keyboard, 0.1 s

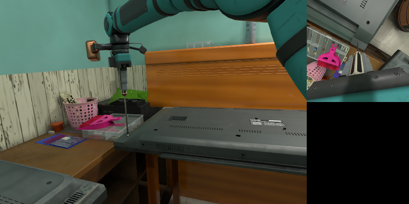R -119 87 748, 0 100 0, 37 0 -93, 25. Camera 320, -1 20 98, 100 5 0

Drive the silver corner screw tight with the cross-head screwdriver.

> e12 x25
